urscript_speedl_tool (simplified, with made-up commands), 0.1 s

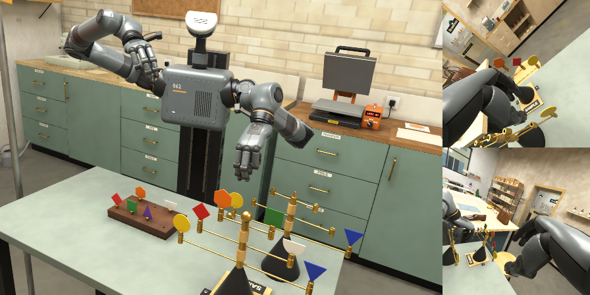R -181 176 996, 39 85 -35, 16 -44 -88, 46, tips 17 16 123, 26 78 124, 6 78 124, -13 40 67. L 104 381 845, 8 99 -7, 42 3 91, 32, tips 17 -22 124, 26 -71 125, 6 -71 125, -13 -40 67. Camera 645, 3 35 94, 100 -10 0

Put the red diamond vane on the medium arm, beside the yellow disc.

right: speedl(in_tool([0.000, 0.000, 0.000, 0.00, 0.00, 0.00]), a=5)
right: rq_move(131)
right: set_thumb([0.000, 0.000, 0.000])
right: set_index([0.000, 0.000, 0.000])
right: set_middle([0.000, 0.000, 0.000])
right: set_ring([0.000, 0.000, 0.000])
left: speedl(in_tool([0.226, -0.019, 0.035, -0.01, 0.05, 0.04]), a=5)
left: rq_move(170)
left: set_thumb([0.000, 0.000, 0.000])
left: set_index([0.000, 0.000, 0.000])
left: set_middle([0.000, 0.000, 0.000])
left: set_ring([0.000, 0.000, 0.000])
